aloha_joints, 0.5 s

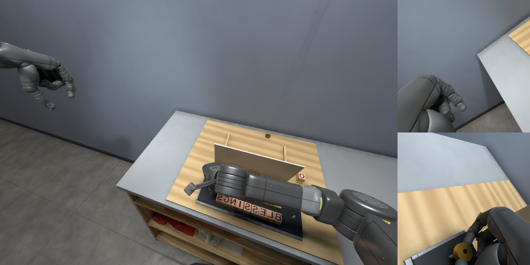R joints 54 25 -80 116 25 -82 64, 390 11 913, 0 0 -100, 93 37 0, 10, tips 17 29 106, 18 64 108, 6 45 62, -10 43 55, -22 42 51. L joints 144 82 -109 109 97 -84 17, 389 401 1255, 0 0 -100, -98 18 0, 26, tips 15 -19 124, 15 -75 125, 6 -44 75, -10 -40 66, -22 -39 60. Torso joints 370. Base. Head 7 42. Camera 75 13 1468, 73 9 -68, 12 -99 0
[2.511, 1.440, -1.910, 1.898, 1.688, -1.469, 0.300, 0.27, 0.015, -0.019, 0.124, 0.015, -0.075, 0.125, 0.006, -0.044, 0.075, -0.010, -0.040, 0.066, -0.022, -0.039, 0.060, 0.947, 0.433, -1.396, 2.028, 0.431, -1.424, 1.125, 0.11, 0.017, 0.029, 0.106, 0.018, 0.064, 0.108, 0.006, 0.045, 0.062, -0.010, 0.043, 0.055, -0.022, 0.042, 0.051, 0.370, 0.000, 0.000, 0.000, 0.120, 0.739]

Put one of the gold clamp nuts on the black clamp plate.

[2.511, 1.440, -1.910, 1.898, 1.688, -1.469, 0.300, 0.27, 0.015, -0.019, 0.124, 0.015, -0.075, 0.125, 0.006, -0.044, 0.075, -0.010, -0.040, 0.066, -0.021, -0.039, 0.059, 0.918, 0.434, -1.412, 2.003, 0.396, -1.389, 1.126, 0.00, 0.018, 0.034, 0.105, 0.019, 0.058, 0.105, 0.006, 0.045, 0.062, -0.010, 0.043, 0.056, -0.021, 0.041, 0.051, 0.370, 0.000, 0.000, 0.000, 0.120, 0.739]
